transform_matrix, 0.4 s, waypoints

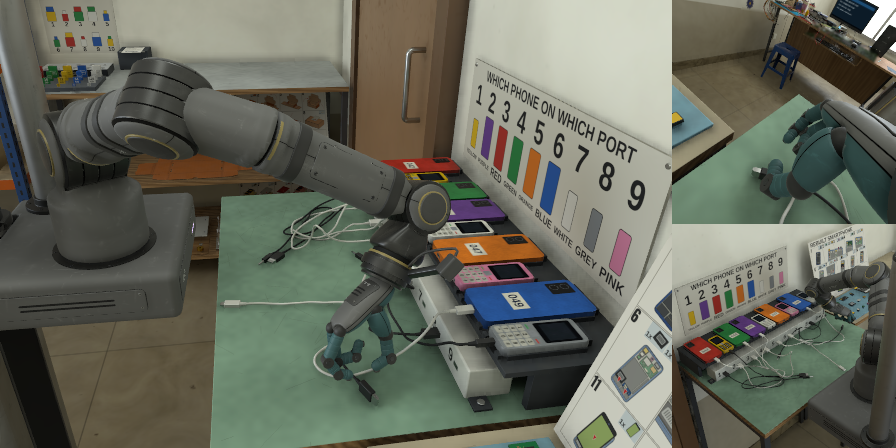R 407 -296 40, 9 -36 -93, -97 -25 0, 14, tips 14 21 91, 14 58 92, 5 37 62. Base. Camera 297 -776 502, 14 88 -46, 99 -15 1
matrix: 0.229 -0.969 0.091 0.407 -0.899 -0.246 -0.362 -0.296 0.373 0.001 -0.928 0.040; gripper: 0.014; thumb: 0.014 0.021 0.091; index: 0.014 0.058 0.092; middle: 0.005 0.037 0.062
base: 0.000 0.000 0.000

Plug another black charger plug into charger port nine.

matrix: 0.423 -0.894 0.145 0.414 -0.825 -0.446 -0.348 -0.286 0.376 0.028 -0.926 0.023; gripper: 0.007; thumb: 0.015 0.026 0.091; index: 0.014 0.052 0.092
